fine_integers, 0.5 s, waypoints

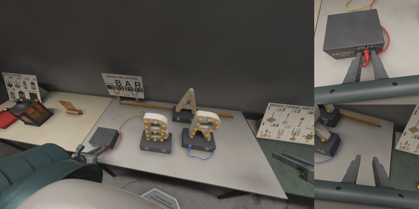R 509 -446 260, 67 22 -70, 33 -95 2, 33. L 259 494 53, 67 12 -73, 21 -98 4, 26. Base. Camera 126 28 781, 66 26 -70, 37 -93 0
50886,-44611,25974,-27607,-4730,-11536,3332,25879,49368,5302,-28616,-3286,-11351,2555,0,0,0

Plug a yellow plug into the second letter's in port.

50945,-44596,25959,-27619,-4740,-11526,3332,24927,49192,7094,-28701,-3208,-11407,3043,8,2,-5
